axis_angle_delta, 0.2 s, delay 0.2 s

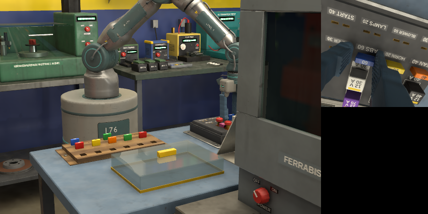R 513 358 59, 0 -1 -100, 1 100 -1, 36. Base. Camera 1811 -702 499, -85 48 -24, 49 87 0

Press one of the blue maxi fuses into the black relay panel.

position: 0.0 -0.2 3.8
base: 0.0 0.0 0.0
